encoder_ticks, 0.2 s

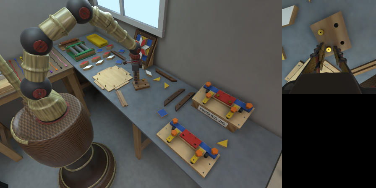R joints 8 25 33 81 0 40 41, 639 -86 43, 1 0 -100, -76 -65 -1, 28. Torso joints 249. Base. Camera -9 -743 820, 51 48 -71, 68 -74 -1
2142,2337,2427,2970,2053,2500,2516,28,249,0,0,2048

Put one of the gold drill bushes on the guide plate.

2142,2338,2426,2969,2053,2501,2516,9,249,0,0,2048
